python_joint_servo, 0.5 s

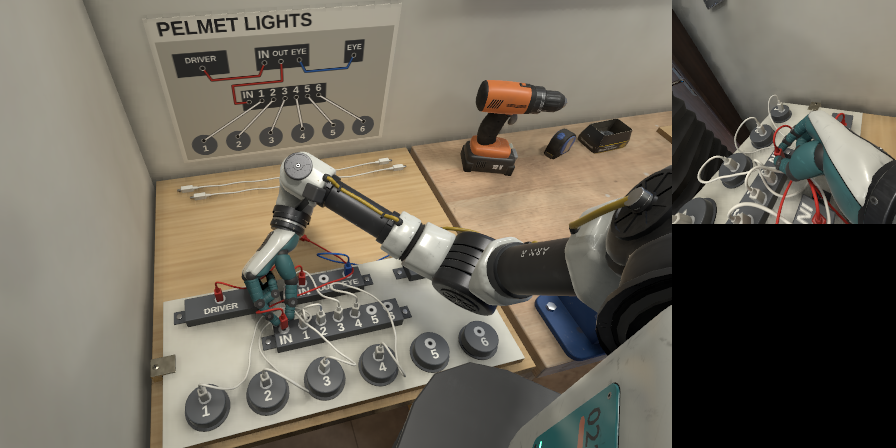R joints 17 24 87 87 -105 -20, 377 -185 72, -61 48 -63, 59 80 4, 1, tips 15 36 124, 16 59 125, 6 44 66, -10 42 59, -22 40 53. Torso joints 455. Base. Camera 170 93 677, 27 -61 -74, -89 -45 4
arm.servo_j([0.297, 0.422, 1.516, 1.520, -1.834, -0.354])
arm.gripper.move(0.001)
arm.move_thumb(0.015, 0.036, 0.124)
arm.move_index(0.016, 0.059, 0.125)
arm.move_middle(0.006, 0.044, 0.066)
arm.move_ring(-0.010, 0.042, 0.059)
arm.move_little(-0.022, 0.040, 0.053)
torso.move(0.455)
base.move(0.000, 0.000, 0.000)

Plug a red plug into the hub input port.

arm.servo_j([0.298, 0.421, 1.511, 1.515, -1.834, -0.359])
arm.gripper.move(0.000)
arm.move_thumb(0.016, 0.041, 0.123)
arm.move_index(0.016, 0.054, 0.124)
arm.move_ring(-0.010, 0.042, 0.058)
arm.move_little(-0.021, 0.040, 0.053)
